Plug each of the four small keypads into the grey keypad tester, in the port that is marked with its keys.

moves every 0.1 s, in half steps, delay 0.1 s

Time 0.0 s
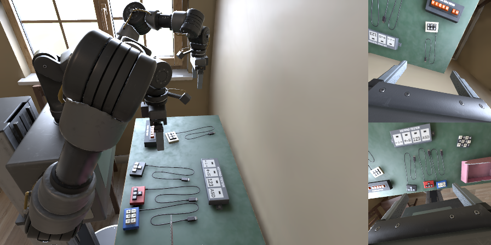C536 R480612388500600500516500401110e475531321 L515615493500600500484500599110e452546500

hold
R500496500 L500496500
R500490500e500490500 L500488500e500490500
R500478500e500478500 L500478500e500478500
R500466500e502464500 L500466498e500466502
R498456500e500458500 L498458500e500458500
R498448500e496452499 L500448500e499452496
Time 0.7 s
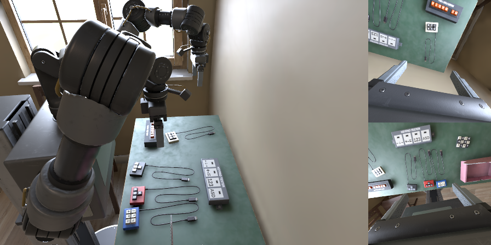C536 R480608388500600500516500401110e475527321 L515611493500600500484500599110e452542499

R500446498e494452499 L500444500e499450494
R500450498e496452499 L500448498e501452496
R500452498e498454500 L498452498e500454498
R500456500e502456500 L500456500e500456500
R500456502e502456500 L500456502e500456500
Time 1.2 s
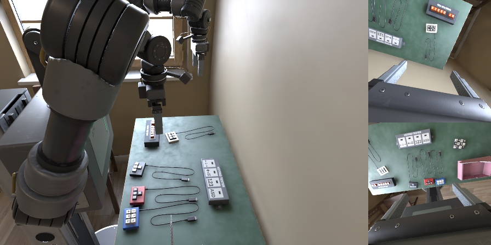C536 R480595388500600500516500401110e474516321 L515598493500600500484500599110e452530499

R500458500e502456500 L500458502e500456502
R500456500e500454500 L500456500e500456502
R500454500e500454500 L500452498e500454500
R500452500e498454500 L500452498e500454498
R500454500e500456500 L500456500e500456500
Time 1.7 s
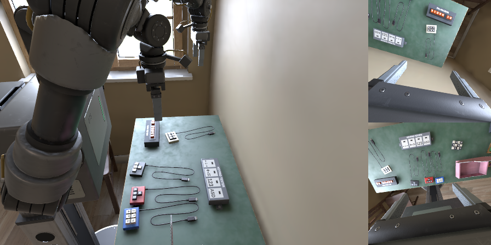C536 R480584388500600500516500401110e474504321 L515587493500600500484500599110e452519499

R500456498e500456500 L498456500e500456500
R500460500e502458500 L498458500e500458502
R500458500e502456500 L500458500e500456502
R498456500e502454500 L500456500e500456500
R498454500e500454500 L500454500e500454500
